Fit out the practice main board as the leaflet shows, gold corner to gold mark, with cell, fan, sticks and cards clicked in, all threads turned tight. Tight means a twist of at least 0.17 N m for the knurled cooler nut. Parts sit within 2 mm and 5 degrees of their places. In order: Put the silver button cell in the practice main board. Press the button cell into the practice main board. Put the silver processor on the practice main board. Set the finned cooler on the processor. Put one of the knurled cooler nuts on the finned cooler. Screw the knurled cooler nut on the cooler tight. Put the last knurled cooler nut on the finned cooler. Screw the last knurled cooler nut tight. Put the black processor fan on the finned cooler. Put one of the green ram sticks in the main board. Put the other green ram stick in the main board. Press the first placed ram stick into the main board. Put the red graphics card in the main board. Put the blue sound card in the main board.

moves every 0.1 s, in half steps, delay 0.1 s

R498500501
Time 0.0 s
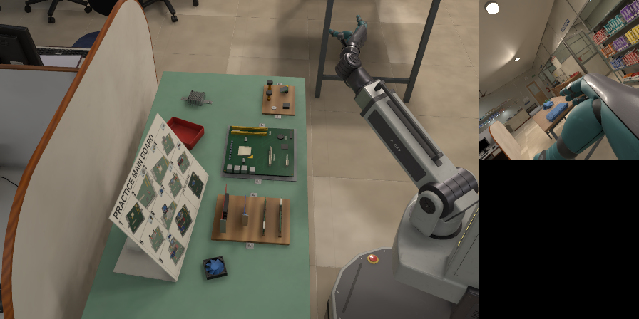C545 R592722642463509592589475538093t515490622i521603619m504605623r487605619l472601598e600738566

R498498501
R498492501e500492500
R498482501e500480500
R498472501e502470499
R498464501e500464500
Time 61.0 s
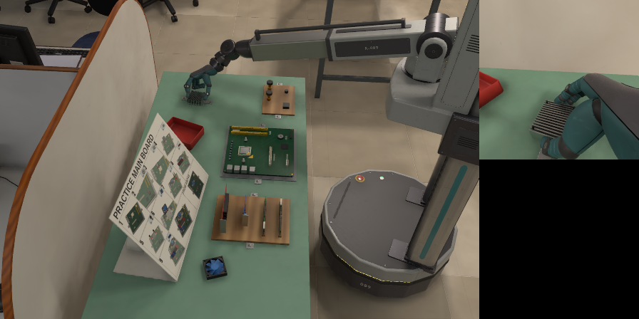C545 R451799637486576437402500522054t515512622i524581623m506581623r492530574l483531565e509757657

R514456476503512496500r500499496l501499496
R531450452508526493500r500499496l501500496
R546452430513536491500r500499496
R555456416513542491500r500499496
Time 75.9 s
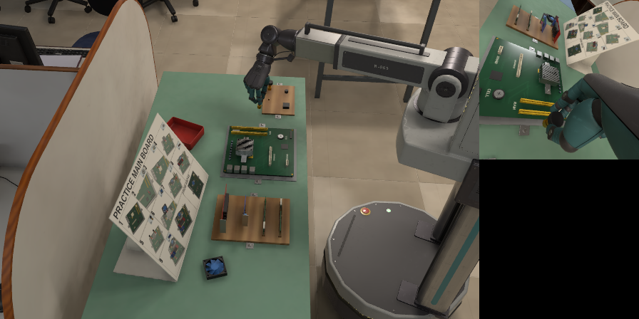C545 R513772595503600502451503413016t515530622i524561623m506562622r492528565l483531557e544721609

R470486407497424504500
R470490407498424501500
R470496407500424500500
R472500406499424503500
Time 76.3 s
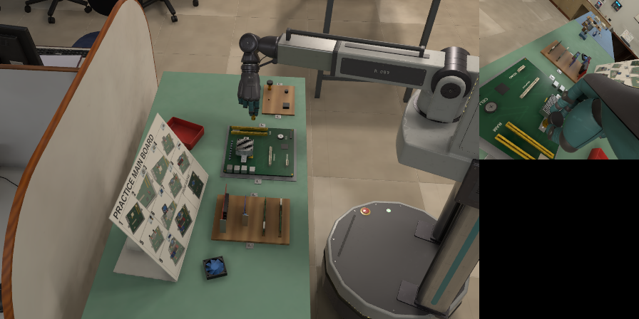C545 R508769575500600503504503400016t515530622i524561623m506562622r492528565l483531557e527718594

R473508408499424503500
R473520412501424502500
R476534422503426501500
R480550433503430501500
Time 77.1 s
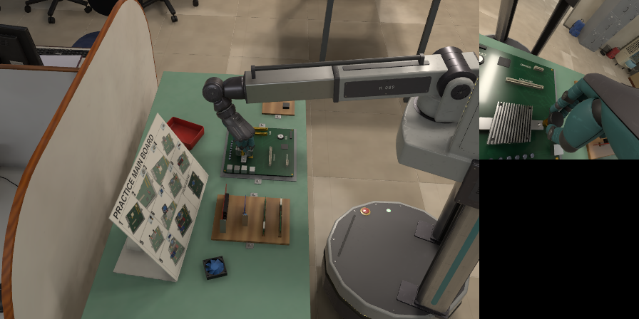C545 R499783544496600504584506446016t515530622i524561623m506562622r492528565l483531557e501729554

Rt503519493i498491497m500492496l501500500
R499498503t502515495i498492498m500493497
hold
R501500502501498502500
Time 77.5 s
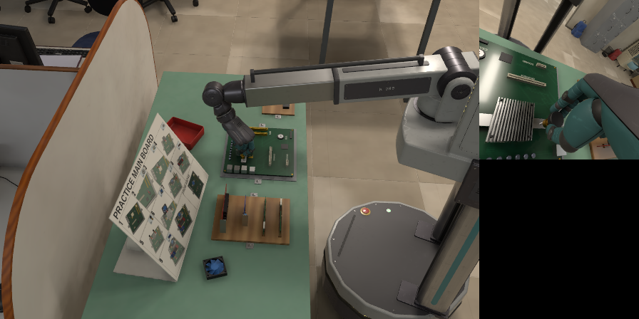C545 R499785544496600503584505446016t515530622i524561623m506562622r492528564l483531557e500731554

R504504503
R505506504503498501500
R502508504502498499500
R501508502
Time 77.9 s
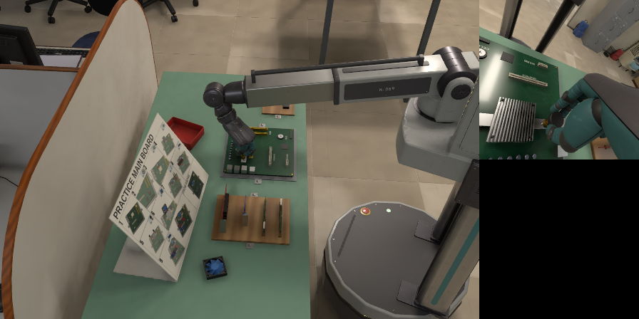C545 R499786544495600504585507448017t515529622i524561623m506562622r492528564l483531556e501731553

R499510503
hold
hold
R499500503t502516495i498490498
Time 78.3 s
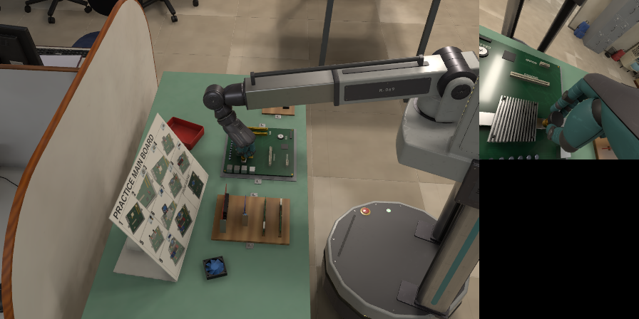C545 R499787544495600505585506448017t515530622i524562623m506563622r492528564l483531556e501733553

Rt502518493i498489497m500491496
Rt503520492i498488497m500490496
R498500501500514500500t502517494i498490497m500491497
R498500501500538500500i498489497
R499500503498568501500t502518493m499490496
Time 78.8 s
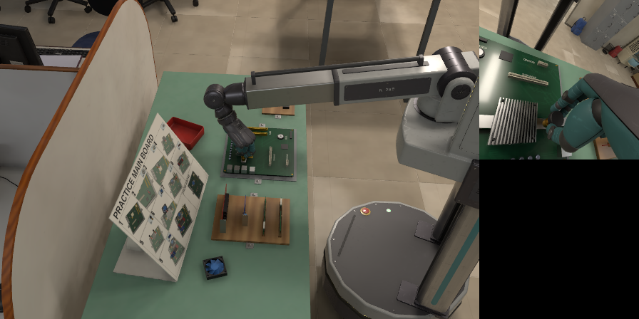C545 R499787544496600505581507442017t515530622i524562623m506563623r492528564l483531556e501733554

R498500501498594501500t503521492i498487496m499489495
R498500501500608500500t503518494i498488497m499490496
R498500501500614500500t503521492i498487496m500489495
R498500501499614503500t503524491i497485496m500488495
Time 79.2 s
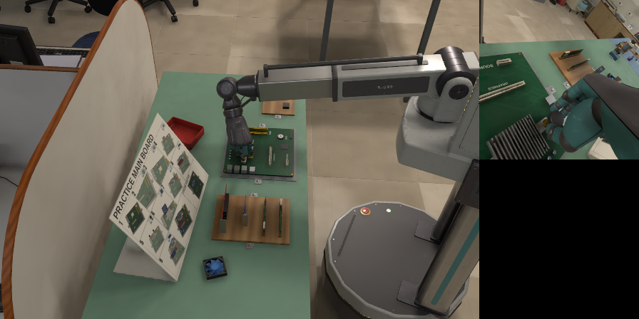C545 R499787544500600507524507403016t516530622i524562623m506562622r492528564l483531556e511733564

R499500503499614503500t502525490
R499500503499616503500
R499502503501614502500
R499502503501614502500
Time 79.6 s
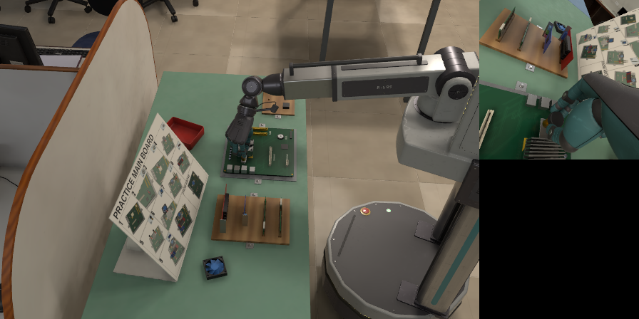C545 R499787544504600505443506418016t515530622i524561623m506562622r492528564l483531556e532733565

R498502505501614502500
R500502504501614502500
R500502504501610502500
R500502504501610502500
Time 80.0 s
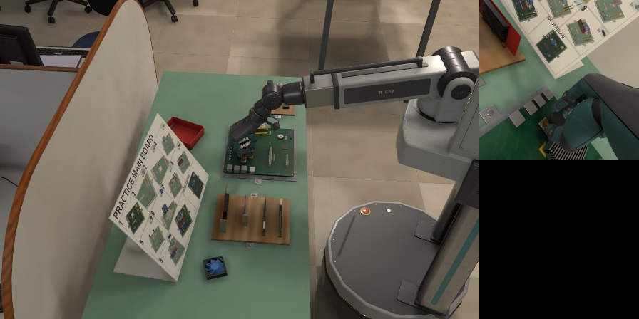C545 R499787544506600499401506487016t515530622i523561623m506562622r492528564l483531556e547732554

R500502504503608501500
R500502504502610499500
R500502504502612499500t505525489m499487494
R500502504502614499500
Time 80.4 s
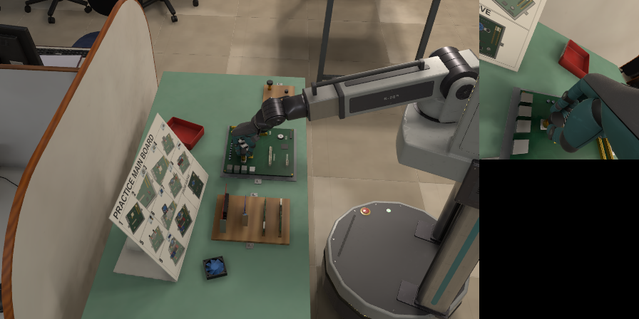C545 R499788544503600494422506562016t514530622i523561623m506562622r492528564l483531556e547732538

R502502504504616498500
R502500504503616496500
R502500504501614497500
R501500502501614497500
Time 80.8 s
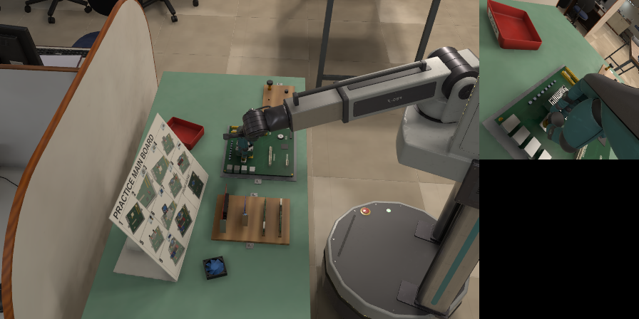C545 R499788544497600494495506600016t515530622i523561623m505562622r492528564l483531556e533733526

R501500502501614497500m501489495
R500500500501606497500
R500500500498588496500
R500500500498562496500
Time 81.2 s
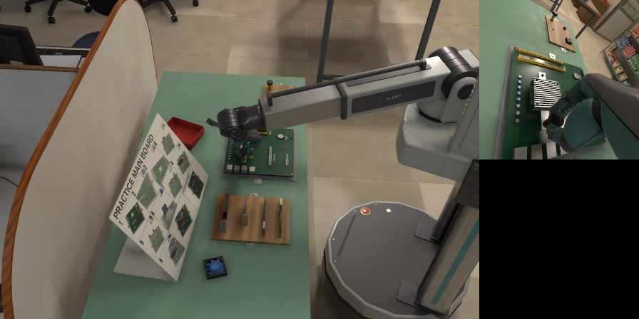C545 R499788544493600498568507573016t515530621i523561623m506562622r492528564l483531556e513733526

R498500501498530496500
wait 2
Rt502516495i499492498m499492497
R498498501500498500500t500503500i500499500m500499500r500500499
Rt500499500i500501500m500501500r500500499
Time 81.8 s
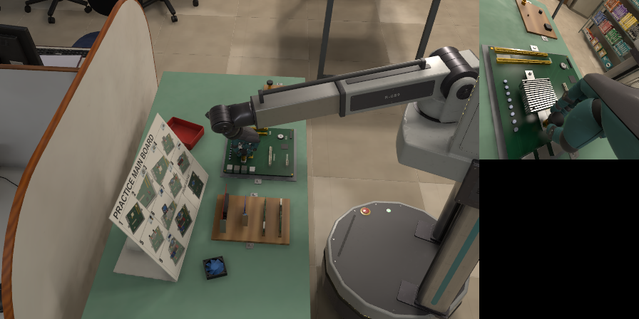C545 R499788544494600498581506558016t515530621i524561623m506562622r492528564l483531556e507733530

R498498501500494500500r499500500
R499500503500474500500t500499499i499500500m500500499r499500500
R499500503500450500500i499500500m500500499r499500500
R499500503500420500500t500496500i499503500m500504500r501500500
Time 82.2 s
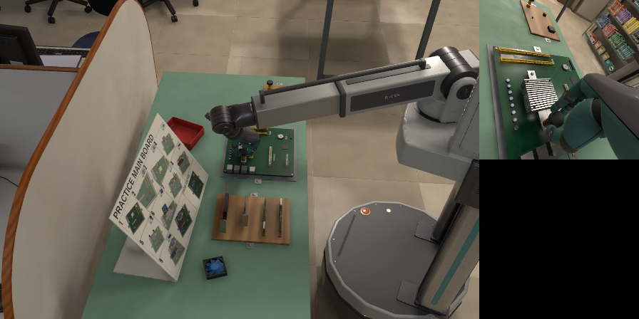C545 R499787544493600498578506562020t515529622i524563623m506565623r492528565l483531556e508733529

R499500503500398500500t500496500i500507500m500505500r500501504l500500502
R499498503499388498500t500497500i500508499m500505500r500501506l499500509
R499498503497386499500t500500501i501504499m500501500l499500507
R498498501498386501500i500500499r499502506l499501509
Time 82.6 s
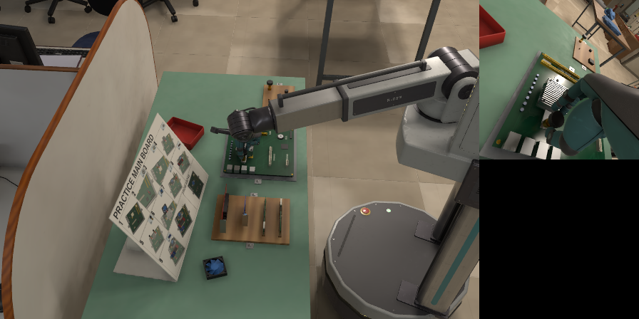C545 R499788544498600494518506598029t515525621i523569624m506569622r492529568l483531559e523733525

R498500501498386501500r499502505l500501505
R501500502498384501500t500501500r499502505l500502504
R501500502498386501500l500501502
R500498500498386501500r500500502l500501502
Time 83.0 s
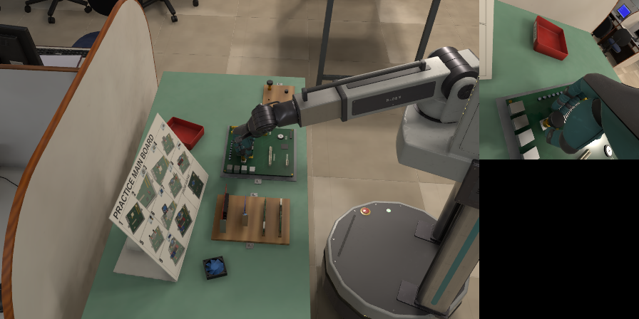C545 R499788544504600493438508578028t515526622i523569623m506569622r491531575l482532567e541732532

R498500501498386501500
R499500503497388499500r500500501l500500502
R499498503499386498500
R500498500498386501500
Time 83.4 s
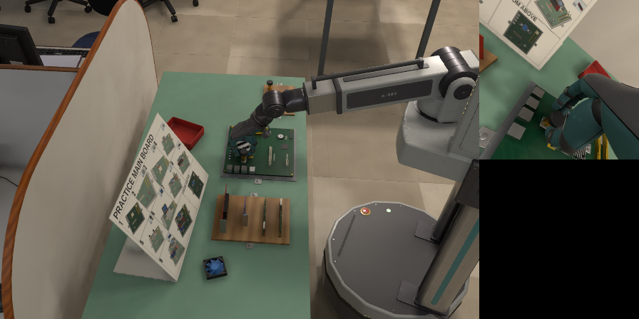C545 R499788544509600500401509506027t515526622i523569623m506569622r491531578l482532569e547732547

R500500500497386499500l501500501
R501498502497386499500
R501498502499384498500
R501498502499386498500
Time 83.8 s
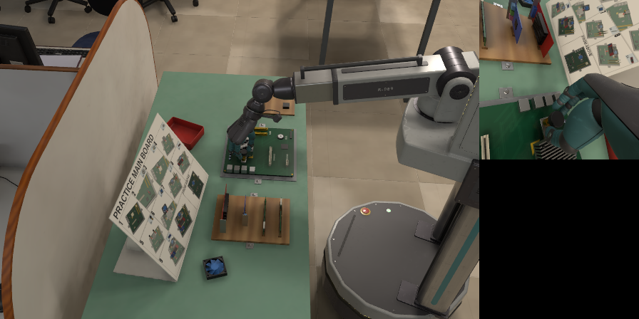C545 R499788544506599508429510430027t515526622i523569623m506569622r491531578l482532570e538732560

R501498502498384496500
R502498504498386496500
R500498504501386497500
R500498504501388497500
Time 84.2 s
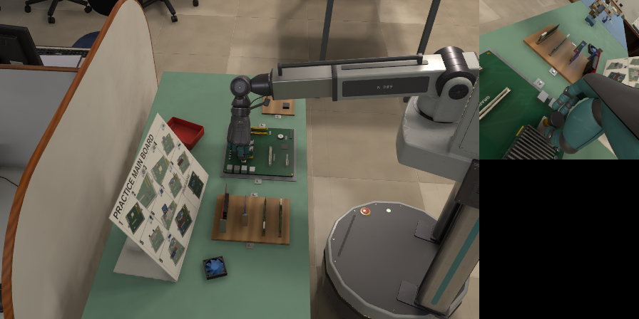C545 R500788544498599512505512401027t515526622i523569623m506569622r491531578l482532570e520732564

R502498504501386497500
R502498504501386497500
R502498504501388497500
R500498504501406497500
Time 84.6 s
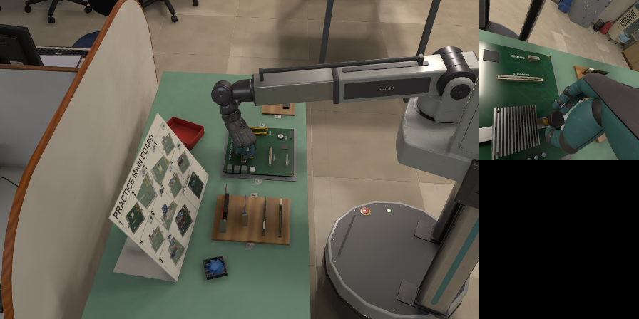C545 R500787544489599508577513437027t515526622i523569623m506569622r491531578l482532570e506732555

R499498503502430499500
R499498503502462499500
R499498503502486499500
hold
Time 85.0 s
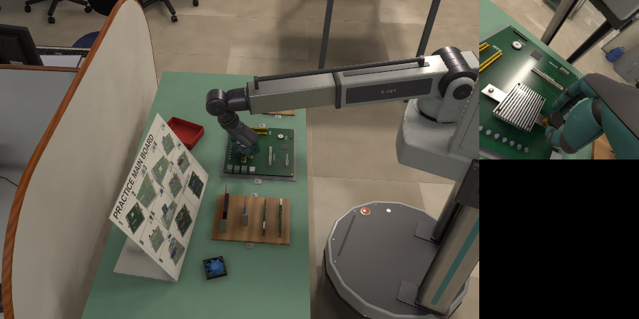C545 R499787544487599502598513484027t515526622i523569623m506569622r491531578l482532570e503732545

hold
R501500502
hold
R501500502
R501500502
hold
R501500502
